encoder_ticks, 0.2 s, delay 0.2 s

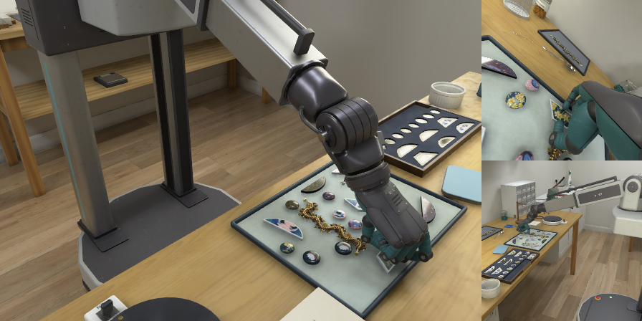R joints 7 70 216 10 -36 -17, 800 -56 755, -4 0 -100, 100 6 -4, 6, tips 17 27 105, 18 66 105, 7 31 73, -8 28 67, -17 31 58. Torso joints 697. Base. Camera 989 -553 1234, -63 57 -53, 67 74 0
2127,2845,216,2165,1633,1856,6,17,27,105,18,66,105,7,31,73,-8,28,67,-17,31,58,697,0,0,2048

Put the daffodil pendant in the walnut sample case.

2116,2873,199,2150,1611,1886,0,17,33,102,19,59,102,7,32,70,-8,28,64,-17,31,58,697,0,0,2048
